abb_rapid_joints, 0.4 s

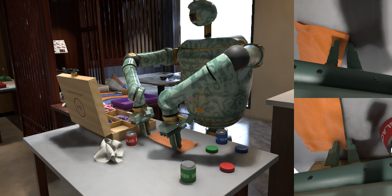R joints 100 11 -119 78 -93 80 127, 482 -56 22, -21 1 -98, 98 -1 -21, 17. L joints 105 23 -126 86 -91 75 -59, 488 154 23, -20 0 -98, 98 0 -20, 17. Torso joints 289. Base. Camera 1170 835 437, -61 -77 -21, -78 63 -5
T_ROB_R: MoveAbsJ [99.9,11.1,-118.8,77.6,-93.4,80.0,127.2], vmax, fine, tool0;
T_ROB_R: g_MoveTo 17.0;
T_ROB_L: MoveAbsJ [104.9,23.5,-125.9,85.5,-91.5,75.2,-58.8], vmax, fine, tool0;
T_ROB_L: g_MoveTo 17.0;
Set_torso [289.5];
Set_base [0.0,0.0,0.0];

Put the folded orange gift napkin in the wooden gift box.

T_ROB_R: MoveAbsJ [101.8,10.9,-118.4,77.0,-93.3,80.9,123.5], vmax, fine, tool0;
T_ROB_R: g_MoveTo 25.0;
T_ROB_L: MoveAbsJ [107.5,23.9,-125.8,87.7,-93.0,74.8,-60.3], vmax, fine, tool0;
T_ROB_L: g_MoveTo 25.0;
Set_base [-0.1,0.0,0.0];
